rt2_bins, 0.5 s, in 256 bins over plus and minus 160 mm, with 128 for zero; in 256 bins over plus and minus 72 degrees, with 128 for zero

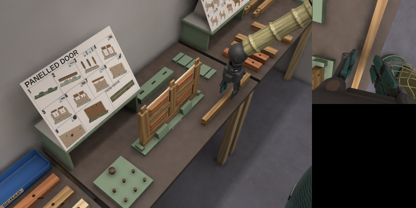R 620 -407 76, 0 0 -100, -100 9 0, 46. Camera 285 661 1187, 38 -54 -75, -81 -58 0

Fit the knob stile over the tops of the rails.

0 129 128 100 128 128 128 149
